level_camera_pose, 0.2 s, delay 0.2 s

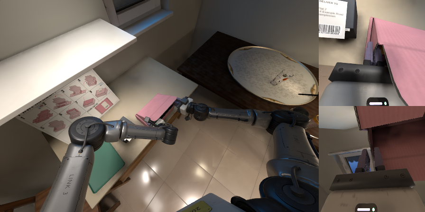R 99 578 350, -71 34 61, -65 0 -76, 15. L -61 608 215, -63 57 53, 63 -2 77, 2. Base. Head -22 61. Camera 1491, 0 88 48, 100 0 0
R525645337429534561435500424015 L485652304437557553563498577002 B500500500 E500500

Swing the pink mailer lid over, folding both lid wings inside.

R532632328428540556452530417030 L485652304437556553563498578001
